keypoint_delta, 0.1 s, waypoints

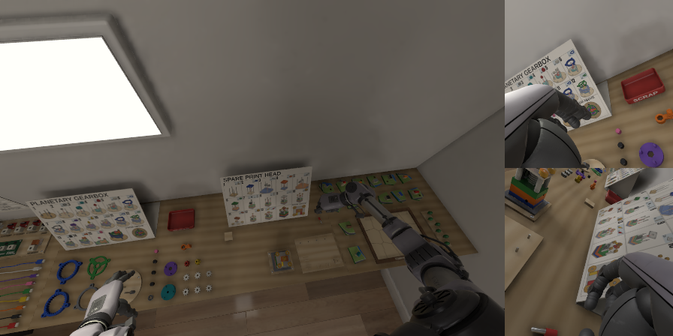R 356 890 296, 0 100 0, -100 0 3, 10, tips 16 29 108, 22 64 109, 5 44 74, -11 40 66, -27 37 59. L -380 691 -34, 0 100 0, 47 0 -88, 96, tips 15 12 123, 26 -105 124, 5 -106 125, -16 -106 122, -40 -102 103. Base. Head -28 58. Camera 961, 0 85 53, 100 0 0

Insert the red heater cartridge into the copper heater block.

R498515501500500500500500500t499501500i500500500m500500499r500500499l500500499 L500500500 B500499501 E502500
